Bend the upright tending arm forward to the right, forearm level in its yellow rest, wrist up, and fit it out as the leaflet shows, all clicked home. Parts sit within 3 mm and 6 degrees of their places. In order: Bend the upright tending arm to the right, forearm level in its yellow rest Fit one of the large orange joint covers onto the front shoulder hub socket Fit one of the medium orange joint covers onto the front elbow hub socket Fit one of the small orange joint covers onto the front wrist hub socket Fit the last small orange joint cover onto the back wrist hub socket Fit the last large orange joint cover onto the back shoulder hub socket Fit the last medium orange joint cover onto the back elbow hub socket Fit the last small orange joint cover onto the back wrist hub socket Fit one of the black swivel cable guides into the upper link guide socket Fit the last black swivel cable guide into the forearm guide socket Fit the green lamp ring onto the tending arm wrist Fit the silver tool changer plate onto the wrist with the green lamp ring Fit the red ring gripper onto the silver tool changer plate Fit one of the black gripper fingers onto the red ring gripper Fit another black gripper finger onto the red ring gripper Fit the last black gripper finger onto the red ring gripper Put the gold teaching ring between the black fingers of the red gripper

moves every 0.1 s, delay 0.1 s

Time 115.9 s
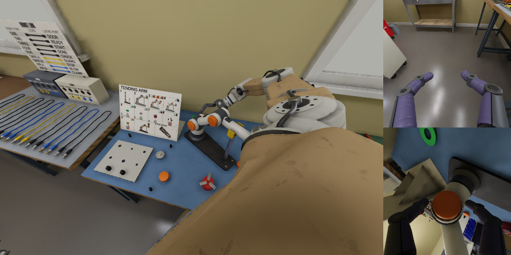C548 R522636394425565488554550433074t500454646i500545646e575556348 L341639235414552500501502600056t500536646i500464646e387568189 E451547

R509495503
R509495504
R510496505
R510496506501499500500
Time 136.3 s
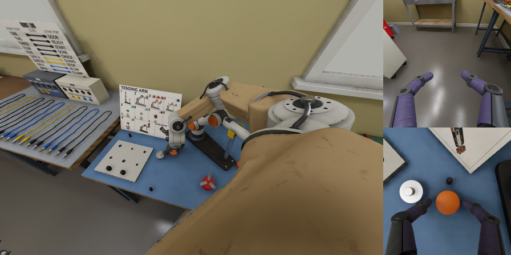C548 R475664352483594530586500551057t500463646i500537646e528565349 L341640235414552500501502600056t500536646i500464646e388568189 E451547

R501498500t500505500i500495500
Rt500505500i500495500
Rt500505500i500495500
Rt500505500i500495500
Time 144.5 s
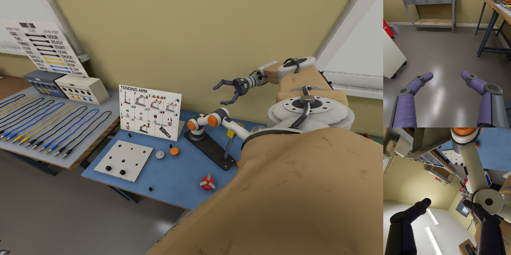C549 R529589388407520469537543417065t500459646i500540647e579548347 L341639235414552500501502600056t500536646i500464646e387568189 E451547

R449508512492505495500e472508512
R447514505493503492500e472506511
R450518498495501489500e475503509
R451523491497499485500e476500508
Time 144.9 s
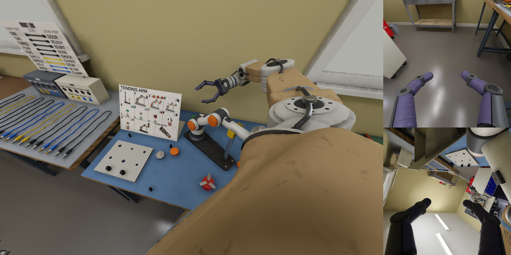C549 R507595391408526470537529412065t500459646i500540647e568551351 L341639235414552500501502600056t500536646i500464646e387568189 E451547

R458526486499498483500
R466527482501496481500
R473526480503495481500
R479525480504495481500
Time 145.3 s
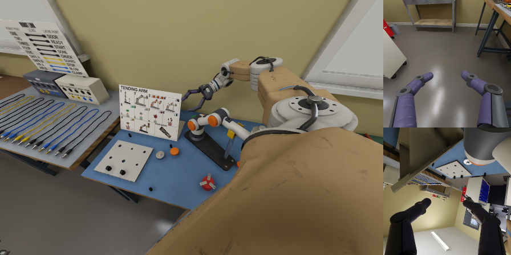C549 R492608385420549465548518414065t500459646i500540647e561549353 L341639235414552500501502600056t500536646i500464646e388568189 E451547

R484524480506495481500
R488523481507494482500
R491522480507493482500
R493522481508493483500
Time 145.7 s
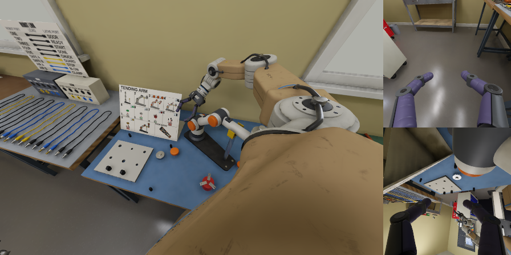C548 R487620377439571464560511420065t500459646i500540647e556548354 L341639235414552500501502600056t500536646i500464646e388568189 E451547

R495521482509493484500
R496520482510493484500
R497519483511492485500
R498519483511492486500
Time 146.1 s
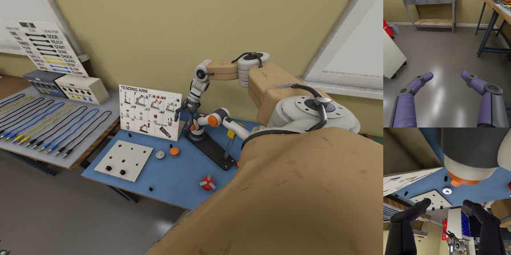C548 R486630370461587470570507429065t500459646i500540647e551547355 L341639235414552500501502600056t500536646i500464646e388568189 E451547

R499518484512492487500
R499518484513491487500
R498517484513490489500
R498515485513490490500
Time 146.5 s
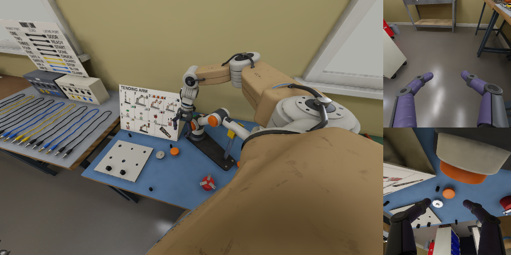C548 R486639364481597483580505440065t500459646i500540647e544547355 L341639235414552500501502600056t500536646i500464646e388568189 E451547

R498515485514490490500
R497514485515490492500
R496513485515490493500
R494512485515490493500
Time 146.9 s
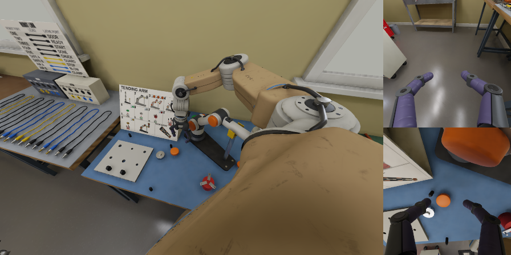C548 R485646359495600503589506454065t500459646i500540647e535549354 L341639235414552500501502600056t500536646i500464646e388568189 E451547

R491511484515489493500
R487511483515489492500
R485510483514491492500
R482510483514492491500
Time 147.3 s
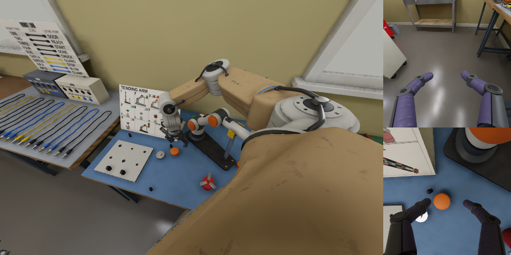C548 R480651353504597524595504469065t500459646i500540647e519553349 L341639235414552500501502600056t500536646i500464646e388568189 E451547

R485506487510494493500
R492502492505497496500
hold
hold
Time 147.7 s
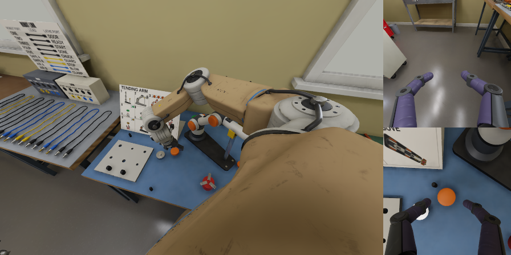C548 R476653350509594533597500475065t500459646i500540647e509556343 L341639235414552500501502600056t500536646i500464646e388568189 E451547

hold
hold
hold
R501499501
R502499501
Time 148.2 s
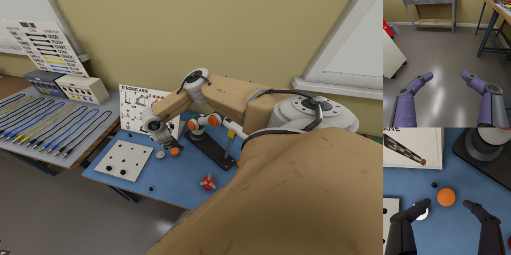C548 R476653350509594533597500475065t500459646i500540647e509556343 L341639235414552500501502600056t500536646i500464646e388568189 E451547

hold
hold
hold
R500507501
R499516502
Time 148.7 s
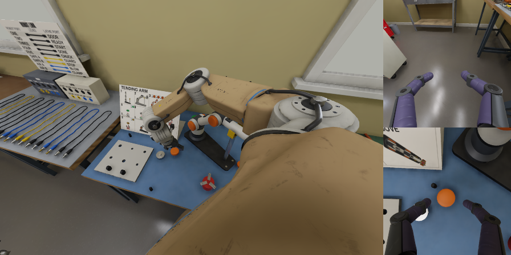C548 R476653351509594533597500475065t500459646i500540647e509557343 L341639235414552500501502600056t500536646i500464646e388568189 E451547

R499520502
R500519502
R501514502
R502509501
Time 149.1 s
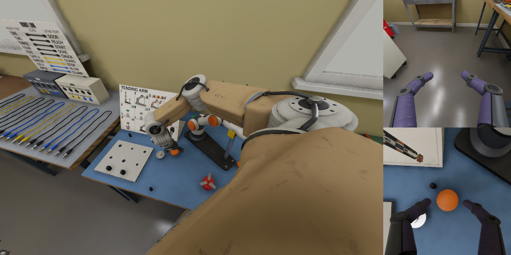C548 R476662352509594533597499475065t500459646i500540647e508562341 L341639235414552500501502600056t500536646i500464646e388568189 E451547

R501504500
hold
hold
R501498499
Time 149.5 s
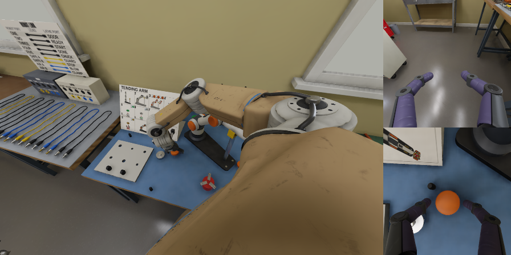C548 R475664352509594533597500475065t500459646i500540647e508563340 L341639235414552500501502600056t500536646i500464646e388568189 E451547

Rt500505500i500495500
hold
Rt500505500i500495500
R502499499500500501500t500505500i500495500
Rt500505500i500495500
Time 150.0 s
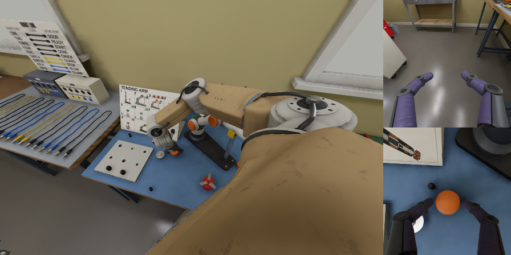C548 R476664352508594533597500475054t500465646i500535647e508563341 L341639235414552500501502600056t500536646i500464646e388568189 E451547

Rt500505500i500495500
R501499500t500505500i500495500
Rt500505500i500495500
Rt500501500i500499500
Rt500509497i500486496
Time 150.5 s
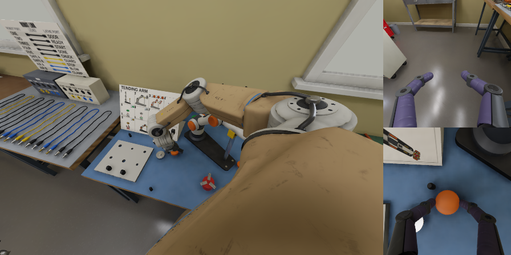C548 R476664352508594533597501475043t500471646i500530646e508563341 L341639235414552500501502600056t500536646i500464646e388568189 E451547

Rt500518494i500473491
Rt500525491i500464486
hold
Ri500464486
Rt500524491i500465486
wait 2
R501498499
R501494499
R501489500
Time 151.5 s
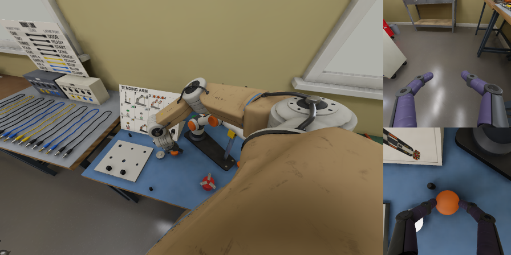C548 R476664352508594533597501475041t500472645i500529646e509562341 L341639235414552500501502600056t500536646i500464646e388568189 E451547

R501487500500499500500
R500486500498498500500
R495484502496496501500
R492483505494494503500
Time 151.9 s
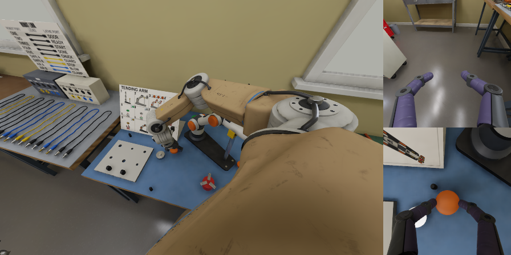C548 R475658352506595531598501478041t500472645i500529646e510558343 L341639235414552500501502600056t500536646i500464646e388568189 E451547

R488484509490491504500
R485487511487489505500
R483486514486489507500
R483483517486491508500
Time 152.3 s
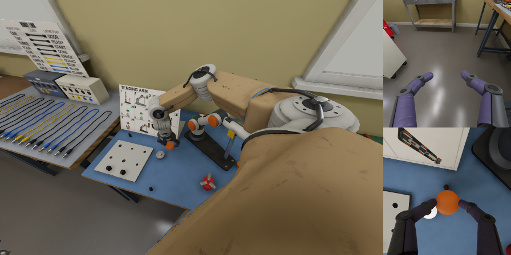C548 R468652357496599514600505492039t500472645i500528646e516553348 L341639235414552500501502600056t500536646i500464646e388568189 E451547

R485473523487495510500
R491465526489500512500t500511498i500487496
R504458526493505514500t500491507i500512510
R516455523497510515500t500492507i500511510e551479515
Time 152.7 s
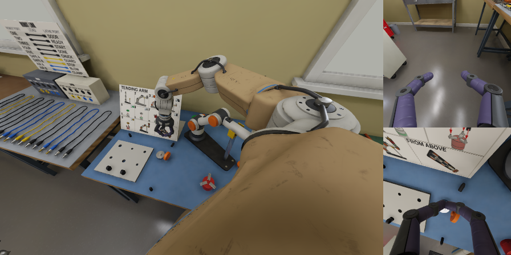C548 R464639367479598499597521491000t500491642i500503640e526547352 L341639235414552500501502600056t500536646i500464646e388568189 E451547

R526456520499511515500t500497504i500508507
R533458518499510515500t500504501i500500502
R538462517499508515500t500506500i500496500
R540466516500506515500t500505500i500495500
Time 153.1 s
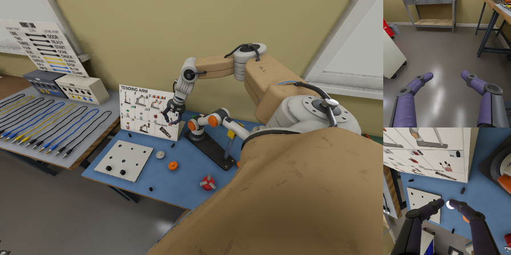C548 R476621376458591503588542477005t500489646i500510646e554541355 L341639235414552500501502600056t500536646i500464646e388568189 E451547

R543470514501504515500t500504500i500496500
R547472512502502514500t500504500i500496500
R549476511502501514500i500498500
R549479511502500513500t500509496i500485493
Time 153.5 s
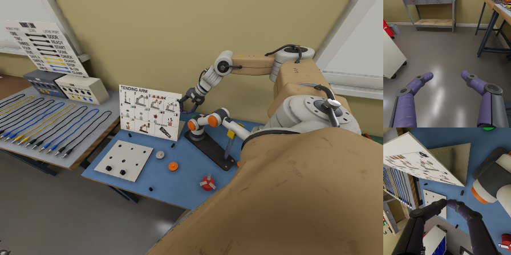C548 R495609382440579507576560475000t500492646i500507647e582541346 L341639235414552500501502600056t500536646i500464646e388568189 E451547

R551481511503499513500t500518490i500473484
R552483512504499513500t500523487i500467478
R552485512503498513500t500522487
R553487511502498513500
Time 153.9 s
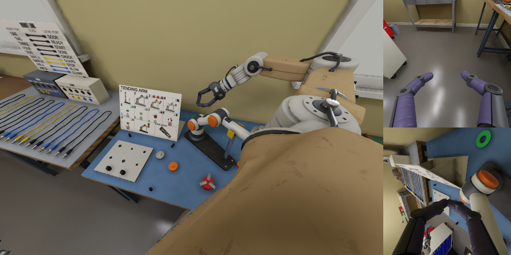C548 R516602388425566510563575480000t500495645i500505646e598542333 L341639235414552500501502600056t500536646i500464646e387568189 E451547

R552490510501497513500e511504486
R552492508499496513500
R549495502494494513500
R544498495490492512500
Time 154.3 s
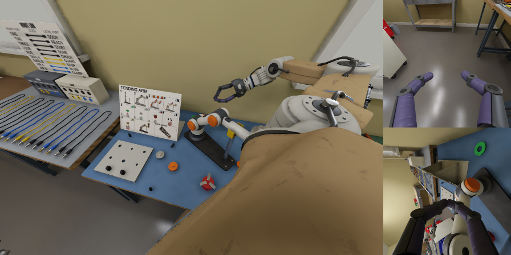C548 R538598391414550504549585481000t500495645i500505646e601543330 L340639236414552500501502600056t500536646i500464646e387568189 E451547

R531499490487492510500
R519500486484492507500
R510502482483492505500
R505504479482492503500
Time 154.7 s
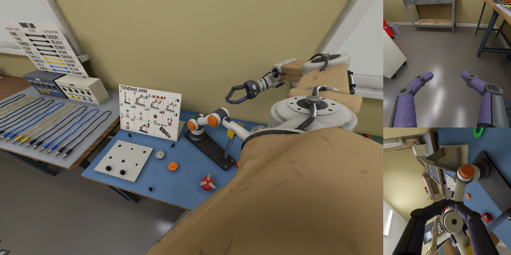C548 R549598386409538485541585468000t500495645i500505646e592543338 L340639235414552500501502600056t500536646i500464646e387568189 E451547

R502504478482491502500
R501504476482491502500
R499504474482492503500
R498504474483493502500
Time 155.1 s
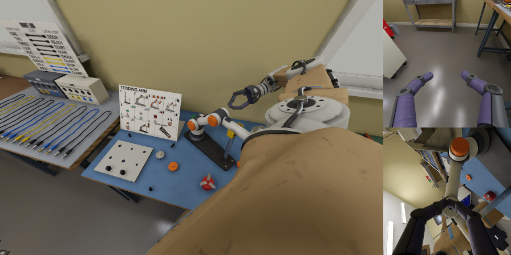C548 R550600376411528465543576451000t500495645i500505646e587548342 L341639235414552500501502600056t500536646i500464646e387568189 E451547

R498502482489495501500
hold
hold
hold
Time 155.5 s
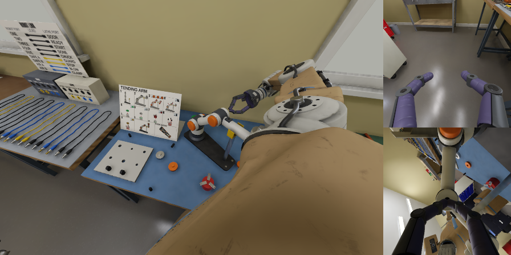C548 R550601372412524458545571446000t500495645i500505646e585550343 L341639235414552500501502600056t500536646i500464646e387568189 E451547

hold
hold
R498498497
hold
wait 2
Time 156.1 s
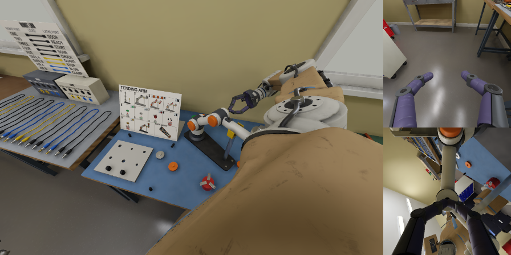C548 R549601371412524458545571446000t500495645i500505646e586549343 L341639235414552500501502600056t500536646i500464646e387568189 E451547

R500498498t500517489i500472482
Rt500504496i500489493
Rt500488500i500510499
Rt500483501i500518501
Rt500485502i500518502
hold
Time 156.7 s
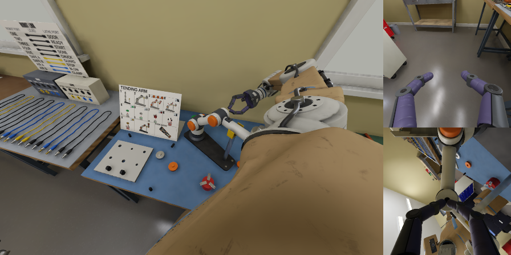C548 R549601371412524458545571446015t500482645i500514645e586549343 L341639235414552500501502600056t500536646i500464646e387568189 E451547

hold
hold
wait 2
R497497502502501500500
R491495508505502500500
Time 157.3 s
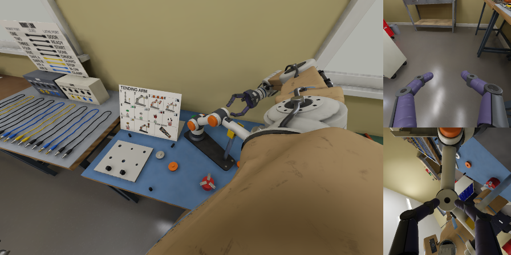C548 R549601372412524459545571446029t500477646i500522647e586549343 L341639235414552500501502600056t500536646i500464646e387568189 E451547

R480497516509503499500
R469504523514504498500
R462509527517504496500
R461510527518504494500
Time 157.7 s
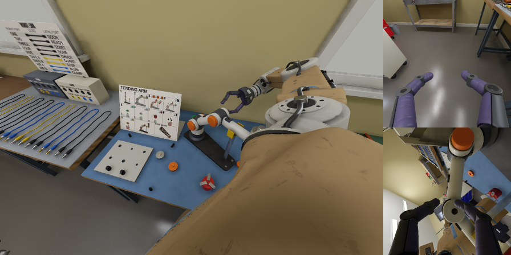C548 R539603380411532467544578456029t500477646i500523647e584548344 L341639235414552500501502600056t500536646i500464646e387568189 E451547

R465508525518503492500e492494506
R469505522518501491500
R472503520518500491500
R475502517518500490500
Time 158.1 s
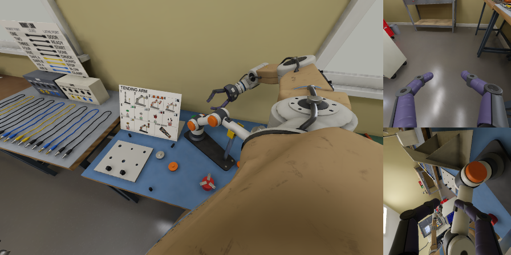C548 R524607391415548479553582476029t500477646i500523647e580545346 L341639235414552500501502600056t500536646i500464646e387568189 E451547

R479501514517499489500
R481499513517498489500
R484498511516497489500
R485497510516497489500
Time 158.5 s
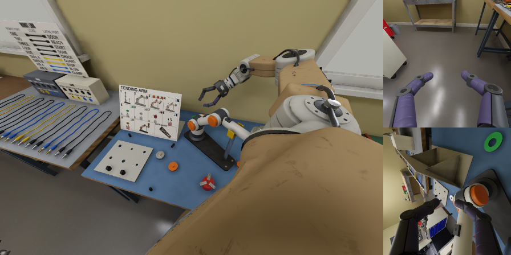C548 R515609398424564491565576498029t500477646i500523647e578542348 L341639235414552500501502600056t500536646i500464646e388568189 E451547

R487497509517497489500
R489496508517497489500
R490495507516496489500
R490494506516496489500
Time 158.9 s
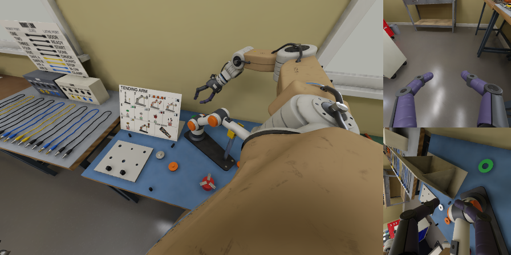C548 R510608403436576505576563519029t500477646i500523647e577539348 L341639235414552500501502600056t500536646i500464646e388568189 E451547

R490493506516496489500
R491492505516497490500
R491490504516497490500
R491488504517496490500
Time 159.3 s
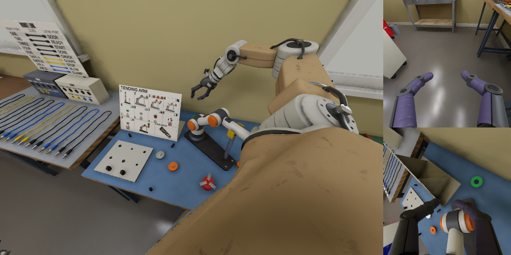C548 R506606407447583520583544536029t500477646i500523647e576537348 L341639235414552500501502600056t500536646i500464646e388568189 E451547

R489484504517496490500
R488481505517496491500
R486475505517496491500
R483468505517496491500
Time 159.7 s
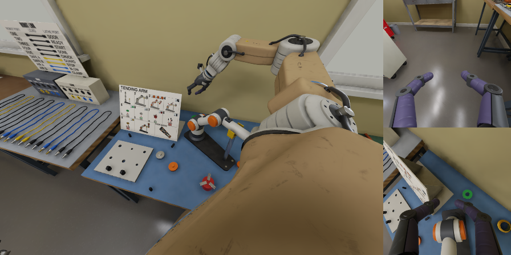C548 R502600410457582538584521549029t500477646i500523647e574534349 L341639235414552500501502600056t500536646i500464646e388568189 E451547

R481464505515497493500
R480462506514497495500
R485471504510498497500
R493485501
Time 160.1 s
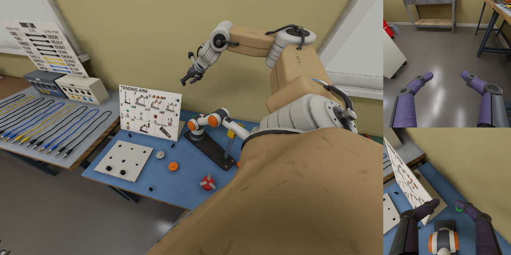C548 R494585413462576553583502556029t500477646i500523647e568529351 L341639235414552500501502600056t500536646i500464646e388568189 E451547

R499495499
hold
hold
B500500498
B500500490
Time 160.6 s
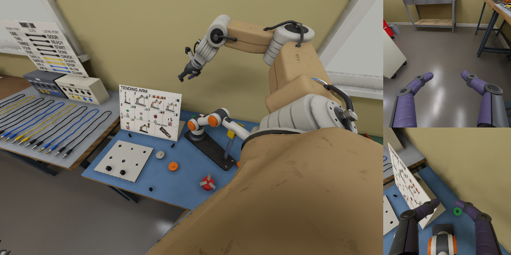C548 R493583414463575555583500556029t500477646i500523647e568529351 L341639235414552500501502600056t500536646i500464646e388568189 E451547

B500500479
B500500468
B501500457
B501500448
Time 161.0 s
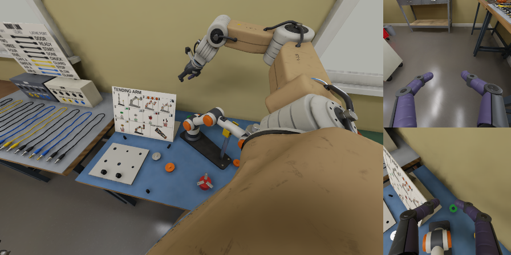C548 R493583414463575555583500556029t500477646i500523647e570529350 L341639235414552500501502600056t500536646i500464646e387568191 E451547

B500499438
B500499432
B501500427
B501500424
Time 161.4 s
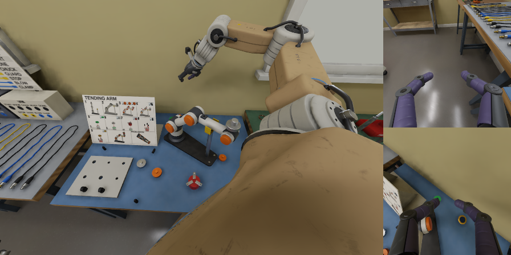C549 R493583414463575555583500556029t500477646i500523647e571529349 L341639235414552500501502600056t500536646i500464646e387568192 E451547

R499498498500500499500 B500500420
B500499422
R501498498 B501499421
B501500425
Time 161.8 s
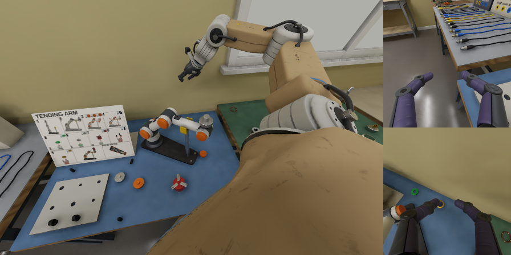C548 R493583414463575555583500556029t500477646i500523647e571529349 L341639235414552500501502600056t500536646i500464646e387568192 E451547

B500500430
B500500437
B500500444
B500499454
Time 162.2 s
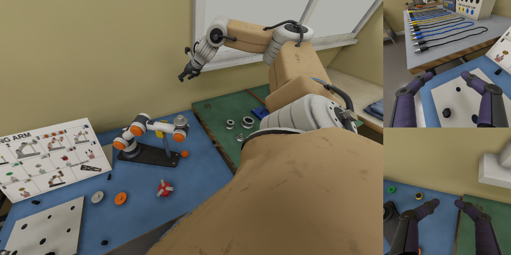C549 R493583414463575555583500556029t500477646i500523647e570529350 L341639235414552500501502600056t500536646i500464646e387568191 E451547

B500499464
B501500475
B500500487
hold
